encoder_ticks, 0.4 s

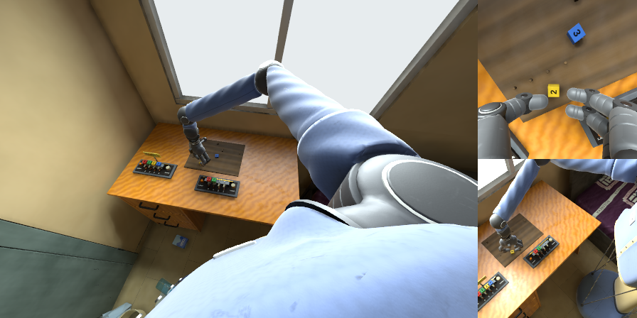R joints 81 26 -113 83 -63 -5 -51, 796 -134 811, -1 0 -100, -94 -33 1, 29, tips 0 -26 158, 15 25 161, -15 25 160. Torso joints 859. Base. Head -30 53. Camera 124 -42 1666, 52 -30 -80, -50 -87 0
2973,2339,764,2998,1330,1995,1467,29,0,-26,158,15,25,161,-15,25,160,859,0,0,2048,1709,2648

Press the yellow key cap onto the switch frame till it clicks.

2972,2334,758,2987,1344,1989,1434,29,0,-27,158,15,25,161,-15,25,160,859,0,0,2048,1709,2647
